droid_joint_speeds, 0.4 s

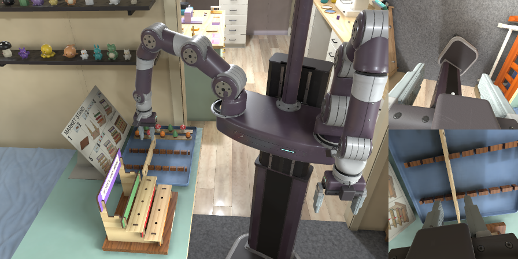R joints 85 51 17 99 2 12 68, 98 -574 159, 1 -2 -100, -43 90 -3, 38. L joints 17 0 31 133 -1 16 9, 268 252 313, 0 0 -100, 43 -90 0, 94. Torso joints 953. Base. Camera 999 246 1054, -69 -43 -59, -51 86 -4

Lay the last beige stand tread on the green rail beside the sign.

[0.03, 0.11, -0.03, -0.13, -0.03, 0.11, 0.02, 0.57, 0.01, 0.00, 0.00, 0.00, 0.00, 0.00, -0.01, 0.00, 0.000, 0.000, 0.000, 0.000]
